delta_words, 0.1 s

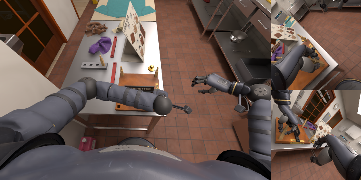R 331 502 305, -31 91 28, -68 -42 61, 34, tips 15 22 125, 24 71 126, 6 72 125, -10 40 66, -21 39 60. L 143 581 244, 1 100 -4, -25 -3 -97, 11, tips 14 -34 124, 23 -59 125, 6 -62 125, -10 -43 56, -22 -42 51. Base. Head 5 60. Camera 675, 0 87 50, 100 0 0

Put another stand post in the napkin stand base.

R right 0t500500500i500501500r500500499l500500500 L down 6 tipaway 0 close 11t498493498i500500500m500508496r500501500l500500500 B500500500 E500500
